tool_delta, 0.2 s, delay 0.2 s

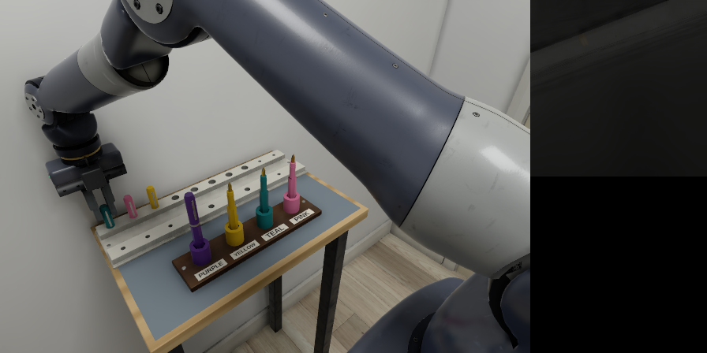R -317 396 470, 0 100 0, 79 0 61, 15. Base. Camera 434, -2 57 82, 100 3 0

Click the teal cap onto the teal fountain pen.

R490513468500500500485 B500500500
